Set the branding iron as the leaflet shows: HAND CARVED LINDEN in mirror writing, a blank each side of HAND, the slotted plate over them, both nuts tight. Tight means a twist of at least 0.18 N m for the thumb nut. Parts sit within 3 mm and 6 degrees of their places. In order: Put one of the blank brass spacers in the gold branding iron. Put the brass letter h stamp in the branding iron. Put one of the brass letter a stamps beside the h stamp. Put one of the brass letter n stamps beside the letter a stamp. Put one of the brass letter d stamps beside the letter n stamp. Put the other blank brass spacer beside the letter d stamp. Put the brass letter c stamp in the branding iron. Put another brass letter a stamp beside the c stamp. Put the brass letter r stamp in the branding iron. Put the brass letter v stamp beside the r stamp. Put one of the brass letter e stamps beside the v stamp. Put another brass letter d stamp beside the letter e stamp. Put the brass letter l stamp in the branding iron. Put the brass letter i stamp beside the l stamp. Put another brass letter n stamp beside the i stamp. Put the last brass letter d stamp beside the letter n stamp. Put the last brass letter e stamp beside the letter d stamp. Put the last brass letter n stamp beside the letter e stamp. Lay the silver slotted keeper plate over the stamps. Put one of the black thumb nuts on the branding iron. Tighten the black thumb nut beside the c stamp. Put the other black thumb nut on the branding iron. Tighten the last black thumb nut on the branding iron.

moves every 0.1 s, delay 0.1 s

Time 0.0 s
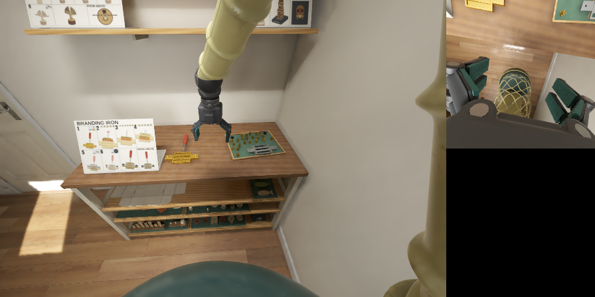C540 R486592375500600500600500493112e526465285

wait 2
R502500498
R505499495499499500500
R508499492499498500500e514497500
R510499490499497500500e520496500
R514499487498497500500e523495498
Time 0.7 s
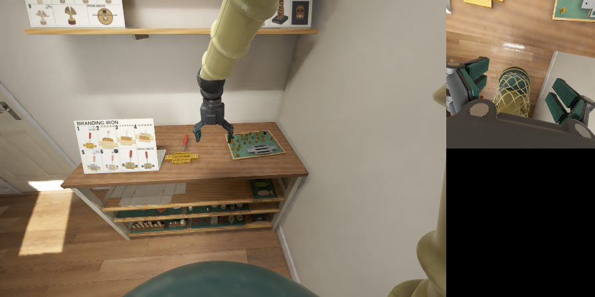C540 R489592373500600499600500495112e529464285

R516498484498497499500e527494497
R517498481498496499500e531494497
R518498479498494500500e534494496
R519498477498494500500e537495495
R520498476498494500500e540496495
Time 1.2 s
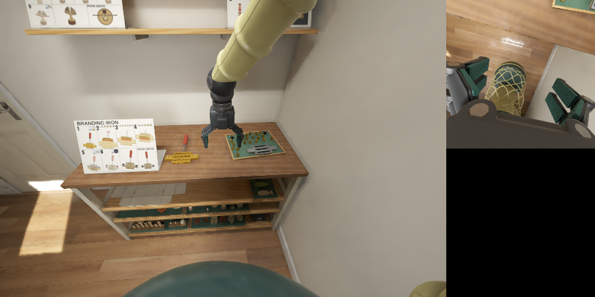C540 R498591363501600496600499504112e544461283

R520498476498493500500e542498494
R520498475499492500500e543499493
R519498475499492500500e543501493
R518498475500492500500e542502493
R517499477500492500500e541503492
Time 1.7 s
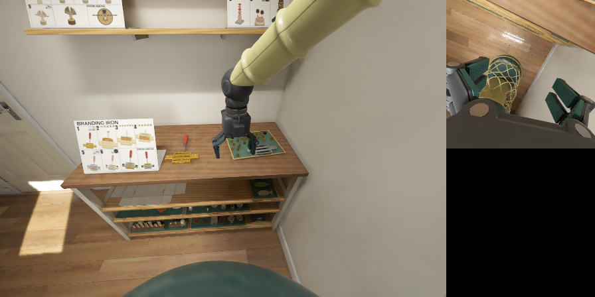C540 R509590349501600495598500518112e567459279

R516499478501492500500e539504492
R514499479501492500500e537506492
R513499481501493501500e534506493
R511499484501493501500e531506493
R509499486502494500500e526506494
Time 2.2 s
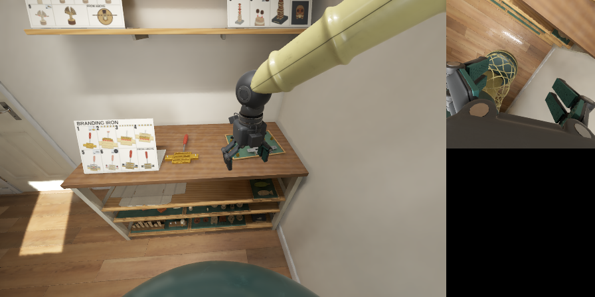C540 R517589338500600497595501532112e588462274

R507500488501495500500e522506495
R505500491501496500500e517505496
R504500494e513504497
R502500496500499500500e508502498
R501500498e504500499
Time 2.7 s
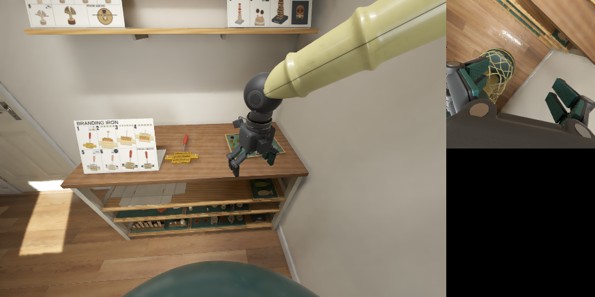C540 R520589333500600500592500539112e598464271

hold
R499500500500500500500
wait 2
B500500503
B500500510
R500500500 B500500519
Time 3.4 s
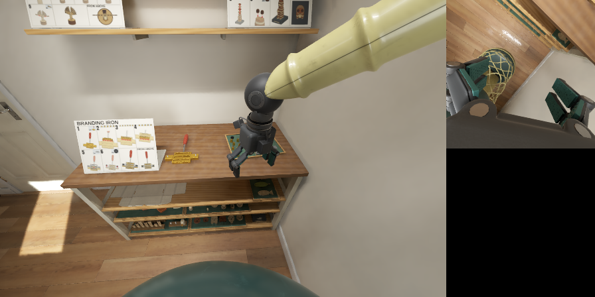C540 R520589333500600500592500539112e599465271

B500500529
R499500500 B500500538
R498500500 B500500546
B500500554
B500500561
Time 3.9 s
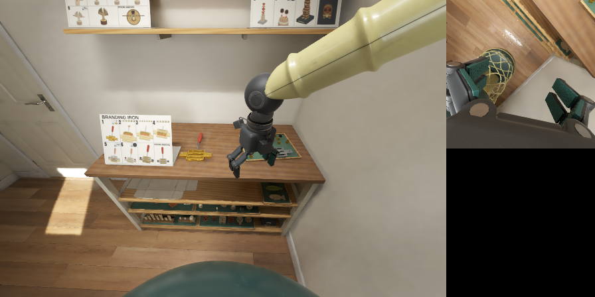C540 R520589333500600500592500539112e599465271

R499500501 B500500566
B500500571
R499500500 B500500576
B500500579
B500500580
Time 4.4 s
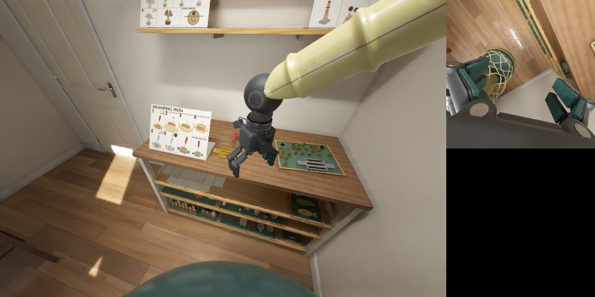C540 R520589333500600500592500539112e599465272

B500500582
B500500582
B500500581
B500500578
B500500574
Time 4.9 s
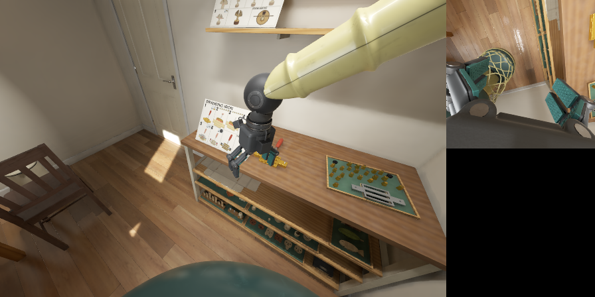C540 R520589333500600500592500539112e599465271

B500500570
B500500565
B500500558
B500500551
B500500544
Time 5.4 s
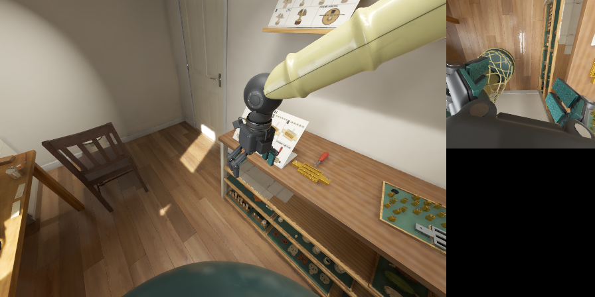C540 R520589333500600500592500539112e599465271

B500500536
B500500526
R501499499 B500500517
R502499499 B500500508
B504500502
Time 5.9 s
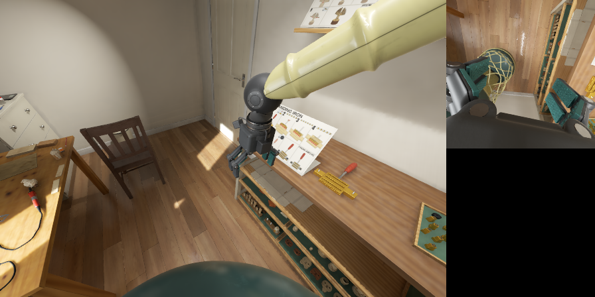C540 R520589333500600500592500539112e599465271

B511500500
B520500499
B530500499
B539500500
B546500500
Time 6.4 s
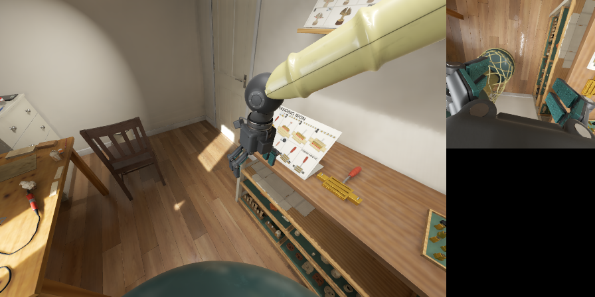C540 R520589333500600500592500539112e599465271

B553500500
B559500500
B563500500
B568500500
B570500500
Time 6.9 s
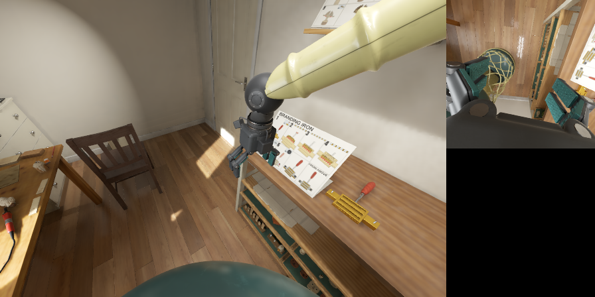C540 R520589333500600500592500539112e599465271

B570500500
B568500500
B566500500
B563500500
B558500501
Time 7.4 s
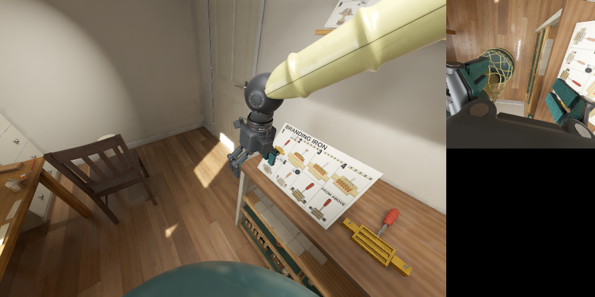C540 R520589333500600500592500539112e599465271

B552500501
B545500500
B537500500
B528500500
B519500500
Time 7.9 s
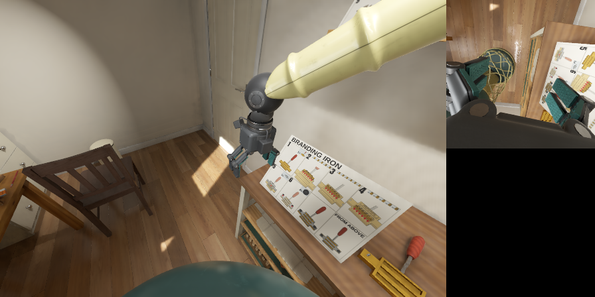C540 R520589333500600500592500539112e599465271

B510500500
B502500497
B499500491
B500500483
B500500475
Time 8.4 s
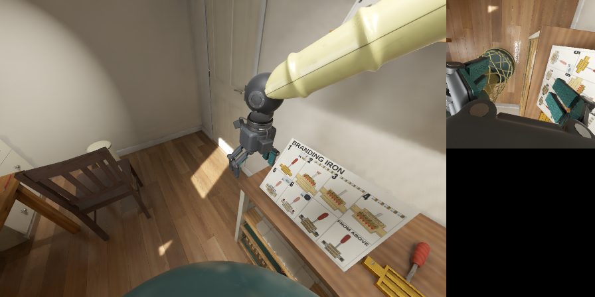C540 R520589333500600500592500539112e599465271

B499500467
R500500499 B499500460
B500500453
R501500499 B500500446
B500500439
